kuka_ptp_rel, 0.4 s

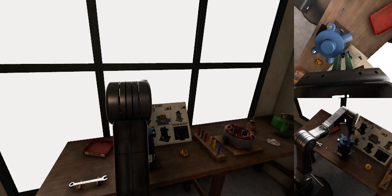R joints -3 25 63 0 91 -138, 565 -43 986, 0 0 -100, 63 78 0, 12. Torso joints 264. Base. Camera -76 -9 1350, 95 -9 -30, -10 -100 0

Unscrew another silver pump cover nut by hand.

PTP_REL {A1 -0.02, A2 0.06, A3 -0.05, A4 -0.02, A5 0.07, A6 -7.00}
GRIP(22.2)
